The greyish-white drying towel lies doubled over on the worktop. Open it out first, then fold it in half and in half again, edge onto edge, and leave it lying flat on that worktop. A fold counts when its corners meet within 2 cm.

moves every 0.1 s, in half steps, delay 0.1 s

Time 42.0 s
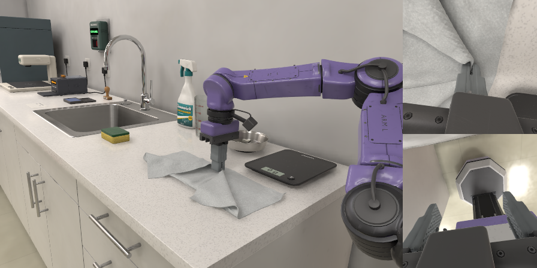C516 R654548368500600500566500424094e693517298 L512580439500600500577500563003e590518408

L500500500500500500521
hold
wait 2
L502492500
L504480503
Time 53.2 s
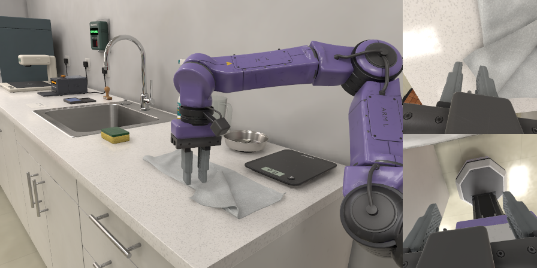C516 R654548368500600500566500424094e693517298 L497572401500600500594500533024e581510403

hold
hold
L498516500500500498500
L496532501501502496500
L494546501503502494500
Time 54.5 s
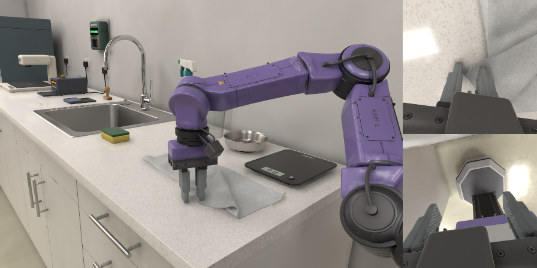C516 R654548368500600500565500424094e693517298 L496582402503600501595497531024e577512405

hold
L500502500500500500476
hold
hold
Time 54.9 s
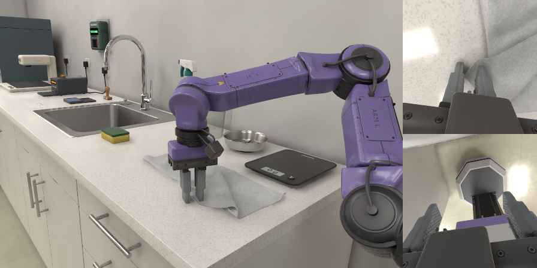C516 R654548368500600500565500424094e693517298 L496582402503600501595497531004e577512405

hold
L500502500
L500490500500502500500
L502476500500504500500
L508456501500508500500
L514438500500510502500
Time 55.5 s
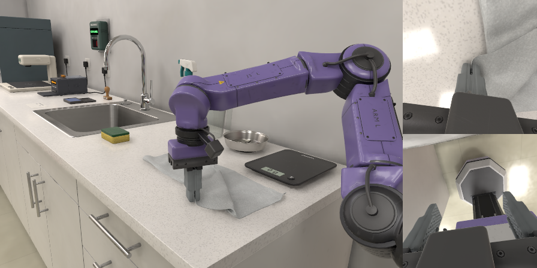C516 R654548368500600500566500424094e693517298 L496581402503600501595497531002e577512405

L526422500500514502500e538484477
L538410501500516502500e549486471
L556408502498516502500e563488467
L570414504498516502500e575490458
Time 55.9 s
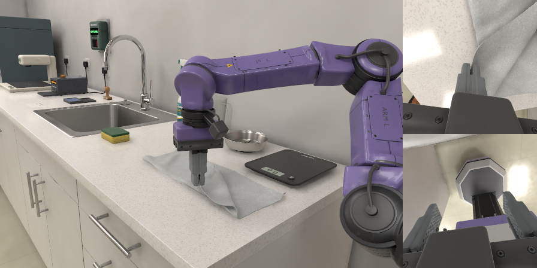C516 R654548368500600500566500424094e693517298 L499571402502600501597498524002e582509401

L585426502498518502500e585496455
L592440503500518502500e589502454
L589456502500516502500e583508457
L578470503500512500500e570510463
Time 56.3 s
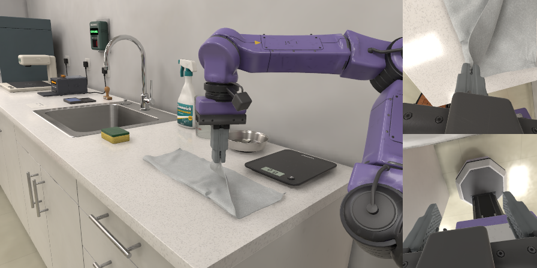C516 R654548368500600500565500424094e693517298 L511558402500600500599500516002e594509395

L552484501498508500500
hold
hold
hold
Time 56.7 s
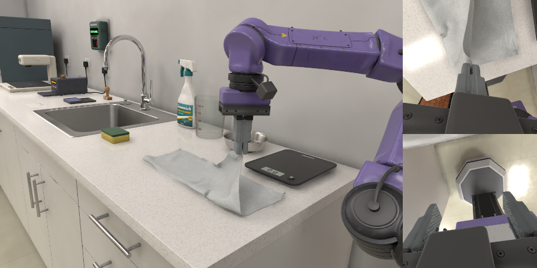C516 R654548368500600500566500424094e693517298 L521555402500600500599500510002e603510390

hold
hold
L520506503502504500500
L537514507500508500500
L561526513500512500500
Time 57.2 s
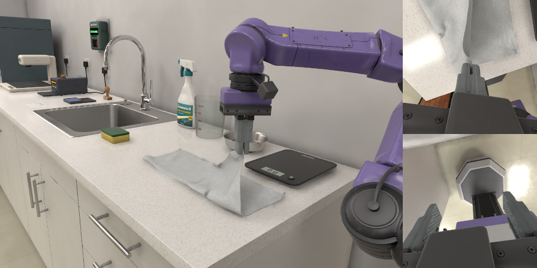C516 R654548368500600500566500424094e693517298 L522555402500600500600500510002e604510390

L576538517500514500500e568536475
L584554518500516500500e573544472
L582566518500518498500e572548474
L574578517500518498500e564548475
